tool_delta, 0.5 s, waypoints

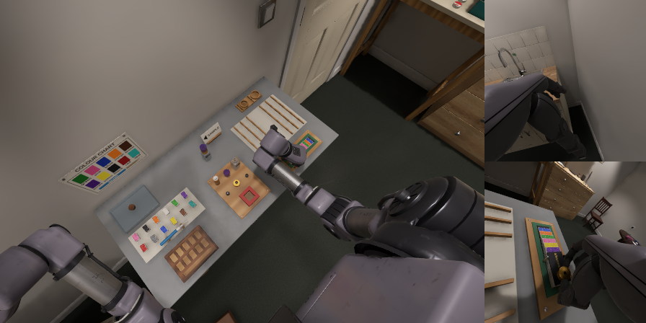R 213 855 346, 0 100 1, 100 0 2, 11, tips 13 27 108, 22 61 109, 5 45 63, -12 43 56, -28 40 51. L -526 552 -87, -38 91 18, 61 10 79, 96, tips 15 12 123, 26 -105 124, 5 -106 125, -16 -106 122, -40 -102 103. Base. Camera 887, 0 93 36, 100 0 0

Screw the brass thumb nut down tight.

R502503499500499458510t502493500i501509501m500499506r500498506l500499504 L500500500 B500500500
